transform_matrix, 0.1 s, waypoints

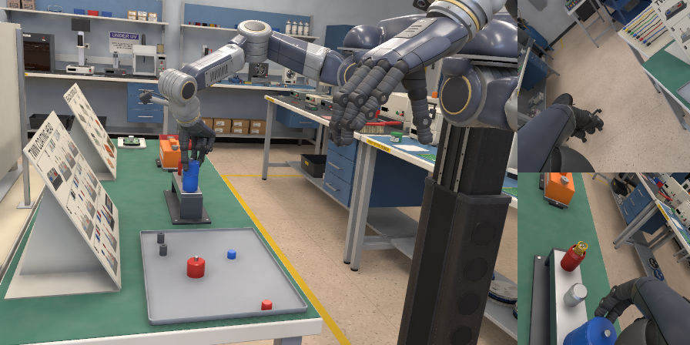R 478 -318 1006, 0 0 -100, -59 -81 0, 41, tips 14 18 125, 24 73 126, 7 73 125, -10 43 56, -22 41 51. L 361 381 1226, 0 0 -100, -100 0 0, 96, tips 15 12 123, 21 -106 124, 4 -106 125, -13 -107 122, -28 -104 102. Base. Camera 664 867 1314, -29 -92 -26, -96 28 8
right matrix: 0.810 -0.586 -0.001 0.478 -0.586 -0.810 0.000 -0.318 -0.001 0.001 -1.000 1.006; gripper: 0.041; thumb: 0.014 0.018 0.125; index: 0.024 0.073 0.126; middle: 0.007 0.073 0.125; ring: -0.010 0.043 0.056; little: -0.022 0.041 0.051
left matrix: -0.004 -1.000 -0.003 0.361 -1.000 0.004 0.002 0.381 -0.002 0.003 -1.000 1.226; gripper: 0.096; thumb: 0.015 0.012 0.123; index: 0.021 -0.106 0.124; middle: 0.004 -0.106 0.125; ring: -0.013 -0.107 0.122; little: -0.028 -0.104 0.102
base: 0.000 0.000 0.000

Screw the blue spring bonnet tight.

right matrix: 0.812 -0.583 -0.004 0.478 -0.583 -0.812 -0.005 -0.317 -0.001 0.006 -1.000 1.006; gripper: 0.046; thumb: 0.014 0.014 0.125; index: 0.024 0.076 0.126; middle: 0.006 0.076 0.125
left matrix: -0.007 -1.000 0.001 0.361 -1.000 0.007 0.006 0.380 -0.006 -0.001 -1.000 1.226
base: 0.001 -0.001 0.000
